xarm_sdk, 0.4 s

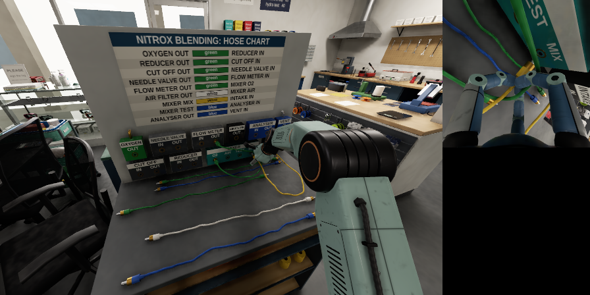R 662 -197 64, 58 -7 -81, 30 -91 29, 1, tips 0 -8 134, 7 2 128, -4 9 134. Base. Head -17 32. Camera 68 184 562, 81 -25 -52, -30 -95 0
arm.set_servo_cartesian([662.1, -196.9, 64.0, 160.3, -30.2, 28.3])
arm.set_gripper_position(4)
arm.move_thumb(0.0, -7.7, 133.8)
arm.move_index(7.2, 1.8, 127.7)
arm.move_middle(-4.0, 9.0, 134.4)
base.move(0.0, 0.0, 0.0)
head.move(-17.3, 31.7)

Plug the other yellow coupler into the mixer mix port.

arm.set_servo_cartesian([672.4, -198.3, 59.5, 158.6, -32.4, 30.6])
arm.set_gripper_position(80)
arm.move_thumb(0.0, 13.2, 115.9)
arm.move_index(-10.0, -6.1, 113.9)
arm.move_middle(16.2, -9.5, 107.8)
base.move(0.3, 0.0, 0.0)
